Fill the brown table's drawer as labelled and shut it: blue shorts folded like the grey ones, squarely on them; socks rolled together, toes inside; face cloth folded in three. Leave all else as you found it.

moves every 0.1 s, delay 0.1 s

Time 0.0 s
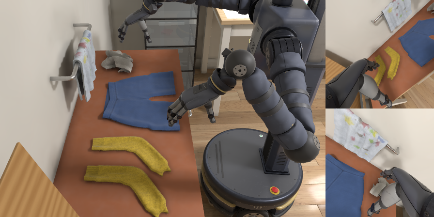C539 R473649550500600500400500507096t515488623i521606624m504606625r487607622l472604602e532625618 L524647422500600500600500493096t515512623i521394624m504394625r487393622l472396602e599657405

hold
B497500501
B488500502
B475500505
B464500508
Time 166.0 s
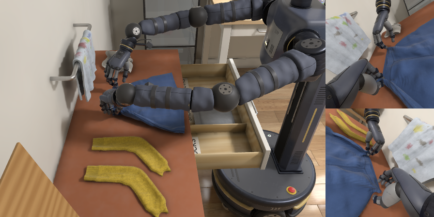C539 R457686531494599490445488417036t515523624i521573625m504574625r488575621l472577609e541640594 L456692486488598517556520420000t515462623i521450625m504453625r487453622l472451610e551646447

R518474499502496498500e500485519
R525482493502494498500
R533487488503492498500
R540489485503492499500
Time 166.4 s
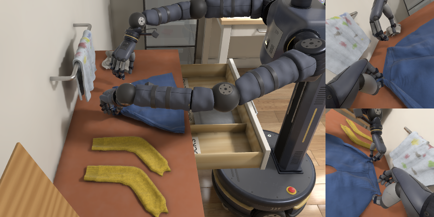C539 R465678529496600493450492414039t515520624i521574625m504575625r488575621l472577609e541635600 L456692486488598517556520420000t515462623i521450625m504453625r487453622l472451610e551646447

R545491482503492499500
R547492480503492498500e501492511
R545495477503492497500e501491505
R542497477503492498500
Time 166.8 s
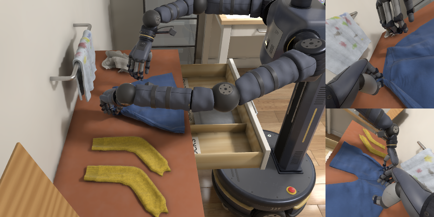C539 R487674520499600498462498407039t515520624i521574625m504575625r488575621l472577609e542632608 L456692486488598517556520420000t515462623i521450625m504453625r487453622l472451610e551646447

R539498476502492498500
R535500475502493499500
R531502471502493499500
R529502468502493499500
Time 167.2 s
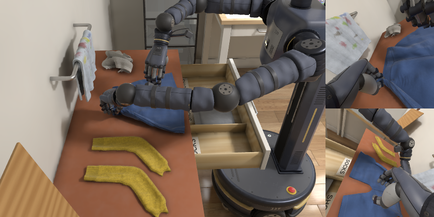C539 R501674511500600501471501404039t515520624i521574625m504575625r488575621l472577609e541631606 L456692486488598517556520420000t515462623i521450625m504453625r487453622l472451610e551646447

R527504466502493499500e496496473
R524504467502493499500
R518503474501495500500
R511503484501497500500
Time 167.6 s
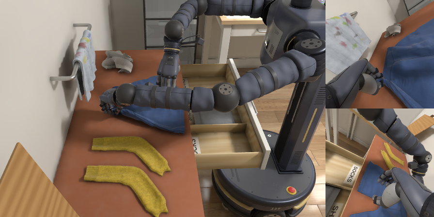C539 R514676496501600505482505402039t515520624i521574625m504575625r488575621l472577609e540630593 L456692486488598517556520420000t515462623i521450625m504453625r487453622l472451610e551646447

R504502493
R501500498
hold
hold
R500500496500499500500
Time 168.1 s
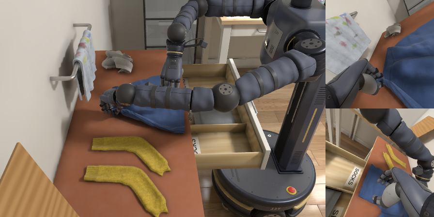C539 R515676494501600505483505402039t515520624i521574625m504575625r488575621l472577609e540630591 L456692486488598517556520420000t515462623i521450625m504453625r487453622l472451610e551646447

R501501491 L500500500
R502503484500498500500 L500501499
R501505478500498500500 L500501497
R501506474500498500500 L500501496
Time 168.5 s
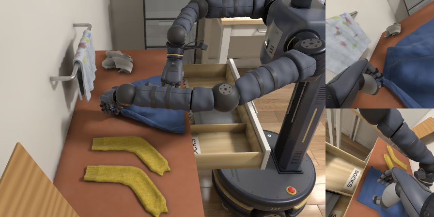C539 R515677489501600505486506401039t515520624i521574625m504574625r488575621l472577609e540630587 L456692486488598517556520420000t515462623i521450625m504453625r487453622l472451610e551646447

R502507473500497500500 L499501495
R502508474500497500500 L499501494
R502509475500498500500e505501472 L499500494
R501509475501498501500 L500501492
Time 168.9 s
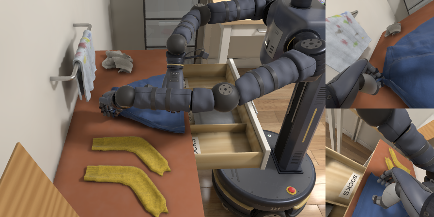C539 R516680478501600506489506401039t515520624i521574625m504574625r488575621l472577609e542633575 L456693483488598517556521420000t515462623i521450625m504453625r487453622l472451610e551646447

R502510476501497501500 L500501491
R502512477501497500500 L499501490
R501512479501498500500 L499501490
R501509485 L500501491
